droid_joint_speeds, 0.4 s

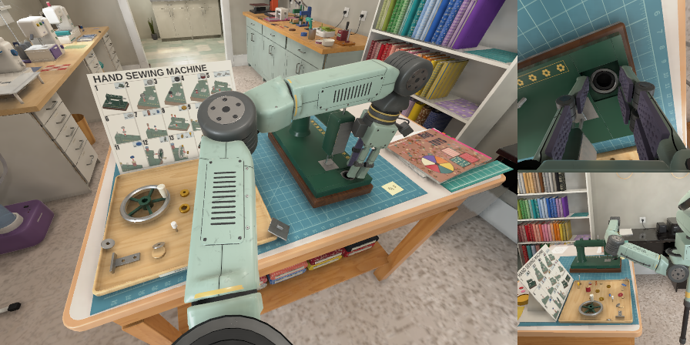R joints 6 109 85 85 73 101 17, 581 -410 88, 2 9 -100, -94 33 1, 37. Torso joints 615. Base. Head -17 43. Camera 236 -25 480, 70 -22 -68, -30 -96 0

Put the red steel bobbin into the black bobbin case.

[-0.31, 0.17, -0.18, 0.65, -0.07, -0.03, -0.36, 0.69, 0.000, 0.000, 0.000, 0.000, 0.00, 0.00]
